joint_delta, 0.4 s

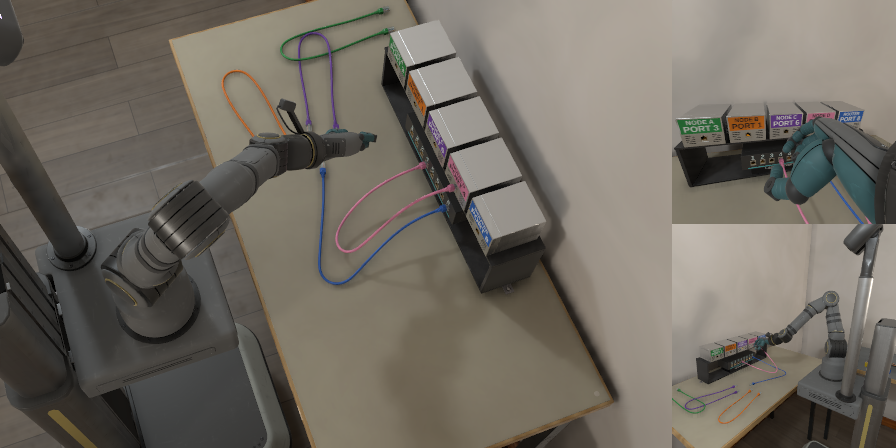R joints 54 24 82 137 46 -40 1, 492 165 1001, 47 54 -69, 83 -53 15, 11, tips 15 22 91, 15 56 91, 5 36 62. Torso joints 547. Base. Camera 133 -627 2351, 17 42 -89, 94 -35 2

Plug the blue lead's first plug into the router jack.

R434699357531275501478499t500500500m500500499 B500500500
